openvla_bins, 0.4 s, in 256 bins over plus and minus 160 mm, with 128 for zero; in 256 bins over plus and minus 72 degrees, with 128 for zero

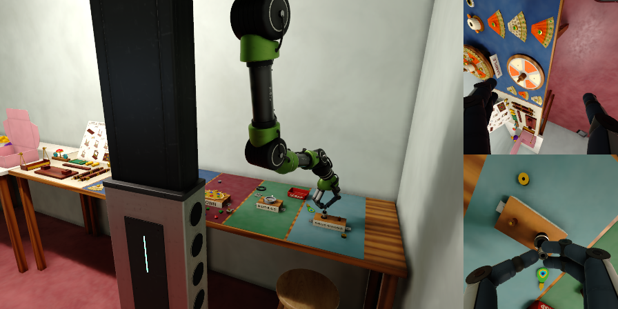R 403 228 1206, 0 96 29, -97 7 -23, 4, tips 0 -11 129, 12 10 131, -12 10 130. L -453 25 1291, -20 72 67, -41 56 -72, 126, tips 0 75 145, 12 -74 147, -12 -74 147. Base. Camera 1441, 0 -96 -29

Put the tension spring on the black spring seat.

128 137 130 128 128 128 0 128 128 128 128 128 128 128 128 128 128 128 128 128 128 128 255 128 128 128 128 128 128 128 128 128 128 128 128
